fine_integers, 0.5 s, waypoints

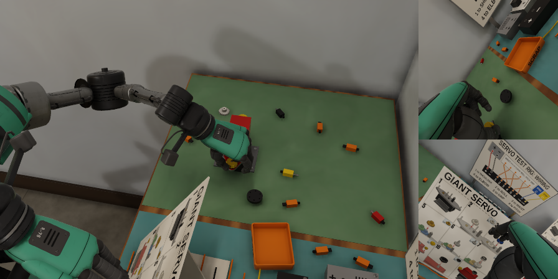R 485 -104 1054, 0 0 -100, 100 0 0, 96, tips 15 -12 123, 21 106 124, 4 106 125, -13 107 122, -28 104 102. L 632 291 870, 11 25 -96, -99 10 -8, 16, tips 16 -24 125, 15 -67 126, 6 -43 74, -10 -40 66, -21 -39 60. Base. Camera 727 -357 1645, -16 67 -72, 98 22 -1
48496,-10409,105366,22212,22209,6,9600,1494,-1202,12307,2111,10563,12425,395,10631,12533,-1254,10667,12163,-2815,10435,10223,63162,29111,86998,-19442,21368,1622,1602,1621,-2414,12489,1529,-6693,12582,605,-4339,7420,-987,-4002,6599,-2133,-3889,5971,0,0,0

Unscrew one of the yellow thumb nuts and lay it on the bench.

48614,-10398,105288,22218,22217,-5,9600,1492,-1200,12307,2112,10562,12425,393,10631,12533,-1256,10666,12164,-2816,10434,10224,60831,30416,86659,-19449,21365,1620,1258,1510,-2741,12454,1515,-6689,12582,621,-4336,7364,-989,-4004,6604,-2128,-3886,5918,45,-29,-7
